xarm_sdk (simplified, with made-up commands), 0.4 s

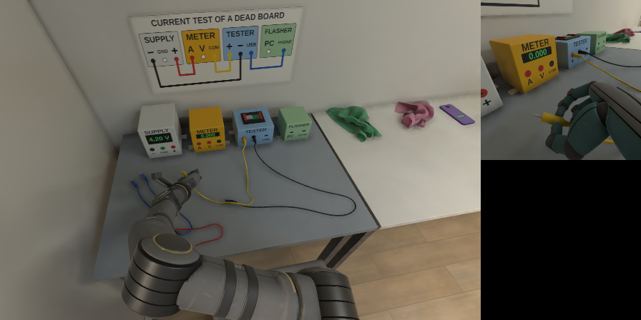R 541 240 40, 69 29 -66, 37 -93 -1, 2, tips 14 28 90, 19 47 91, 6 37 54. Base. Camera 16 146 706, 65 -12 -75, -18 -98 0
arm.set_servo_cartesian([541.3, 239.9, 39.9, -178.9, -48.5, 21.2])
arm.set_gripper_position(16)
arm.move_thumb(14.3, 27.6, 90.1)
arm.move_index(18.6, 46.8, 91.3)
arm.move_middle(5.7, 36.5, 53.7)
base.move(0.0, 0.0, 0.0)

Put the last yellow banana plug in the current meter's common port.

arm.set_servo_cartesian([590.5, 146.3, 66.6, -171.1, -39.5, 2.6])
arm.set_gripper_position(0)
arm.move_thumb(15.9, 36.4, 85.7)
arm.move_index(17.6, 37.7, 85.9)
arm.move_middle(5.7, 37.0, 53.0)
